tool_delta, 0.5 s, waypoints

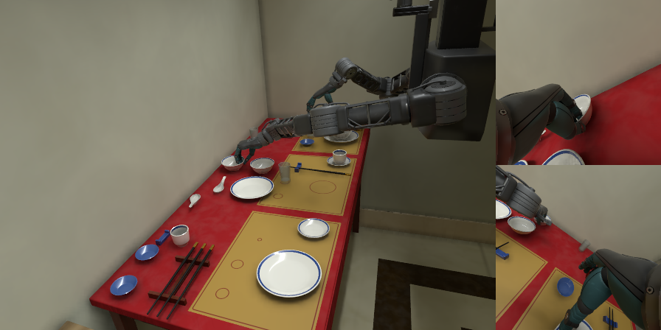R 291 497 1502, 0 100 0, -93 0 38, 96, tips 15 -12 123, 21 106 124, 4 106 125, -13 107 122. L -92 640 1360, -33 94 4, 93 34 -11, 0, tips 16 -39 124, 21 -53 125, 4 -52 125, -13 -57 121. Base. Camera 1435, -5 44 90, 99 11 0

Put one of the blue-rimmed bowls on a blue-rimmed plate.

R500500500t500500500 L499486458513500499500t501479492i499511496m500506496r501503499 B500500500
